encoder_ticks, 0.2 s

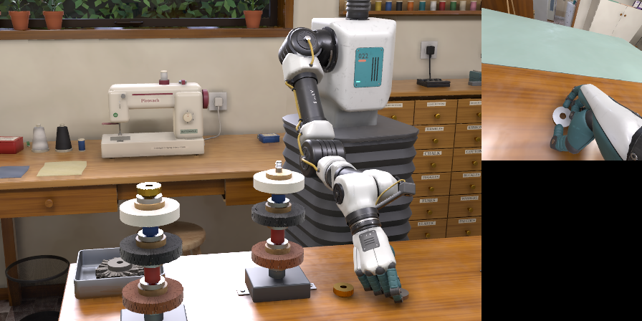R joints 38 5 62 6 -55 34, 676 -260 -2, 20 36 -91, 88 -48 0, 20, tips 17 23 107, 17 72 108, 6 43 68, -10 40 60, -21 40 55. Torso joints 358. Base. Camera 1610 -899 551, -92 31 -25, 32 95 0
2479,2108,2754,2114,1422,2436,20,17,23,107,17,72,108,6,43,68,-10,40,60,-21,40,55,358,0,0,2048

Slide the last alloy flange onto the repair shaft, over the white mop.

2480,2110,2774,2115,1399,2438,5,18,34,103,19,60,104,6,43,65,-10,40,59,-21,40,53,358,0,0,2048
